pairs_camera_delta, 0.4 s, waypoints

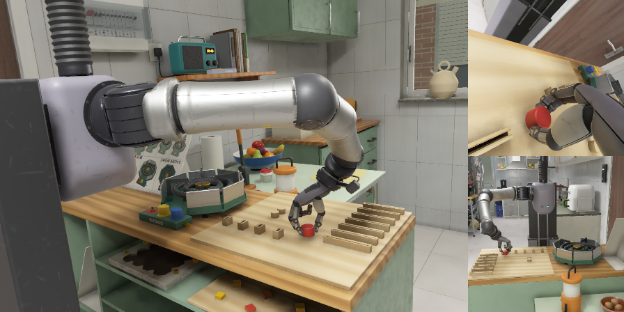R 179 175 863, 8 98 20, -98 5 17, 21, tips 11 24 104, 23 57 105, 7 58 105, -8 34 51. Base. Camera 390, -8 -98 -20

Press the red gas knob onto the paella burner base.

position x=-64 y=-64 z=+19 grip=-15 thumb thumb_x=+7 thumb_y=+26 thumb_z=-11 index index_x=-5 index_y=-15 index_z=-5 middle middle_x=-3 middle_y=-15 middle_z=-6 ring ring_x=+0 ring_y=+0 ring_z=-3 | base forward=+0 left=+0 turn_left=+0.0
